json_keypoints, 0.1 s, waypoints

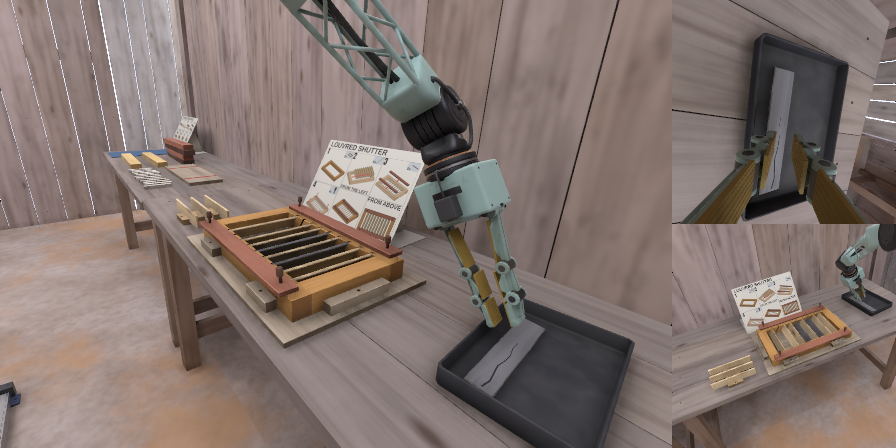R 1042 -368 70, 5 -50 -87, 8 -86 50, 26. Camera 526 -575 388, 58 74 -34, 79 -61 3
{"arm": {"points": [1036.4, -307.7, 173.9, 1040.4, -347.8, 58.6, 1044.1, -387.5, 81.7]}}

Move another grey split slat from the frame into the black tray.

{"arm": {"points": [1031.3, -266.3, 234.2, 1035.1, -305.8, 118.6, 1038.5, -345.6, 141.6]}}
